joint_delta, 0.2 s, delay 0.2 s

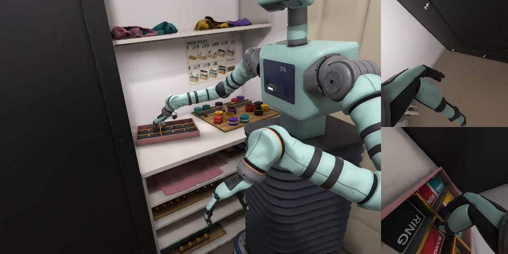R joints 14 53 -5 77 54 -58 24, 496 -547 37, -1 -17 -99, 99 -16 2, 12, tips 13 25 105, 17 47 106, 3 51 105. L joints 10 55 -7 130 68 -98 69, 417 309 162, 0 0 -100, -100 0 0, 81, tips 13 10 103, 18 -89 104, 3 -90 105. Torso joints 269. Base. Camera 575 722 590, -19 -90 -40, -97 24 -9

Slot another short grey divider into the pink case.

R495527515544530451529503t500501499i500506499m500503500 B500500500
